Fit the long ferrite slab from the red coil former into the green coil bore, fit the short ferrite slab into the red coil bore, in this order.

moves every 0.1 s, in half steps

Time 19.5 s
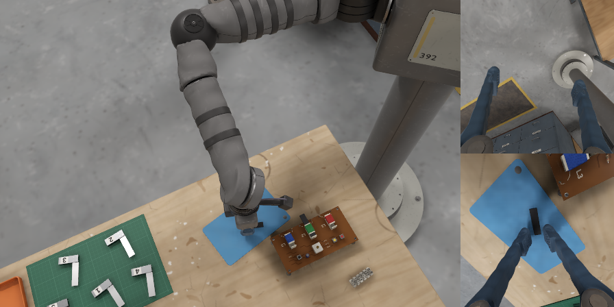C564 R491762328500600500514500401021e467671404 L716695303500600500404500529124e636646318

hold
hold
hold
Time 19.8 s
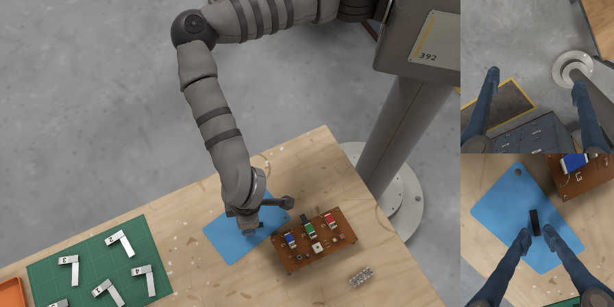C564 R491762328500600500514500401021e467671404 L716695303500600500404500529124e636646318

R500510500
R500520503500502500500
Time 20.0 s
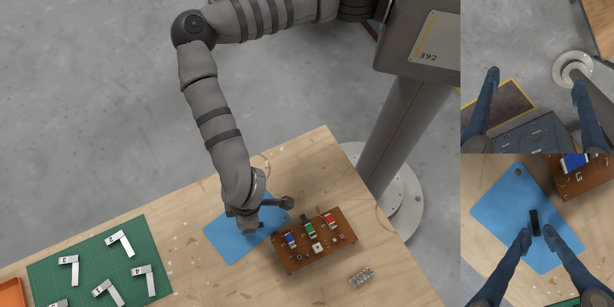C564 R491763328500600500513500401021e467672404 L716695303500600500404500529124e636646318

R501524501
R500522500
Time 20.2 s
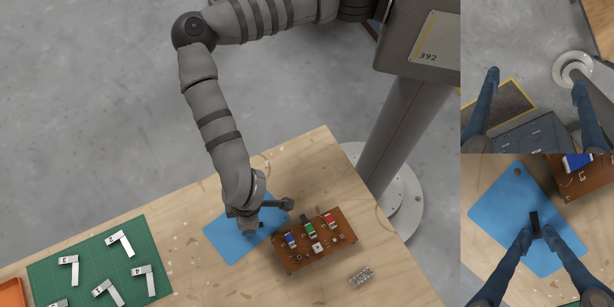C564 R491765328500600500513500401021e467673404 L716695303500600500404500529124e636646318

R500514500
hold
hold
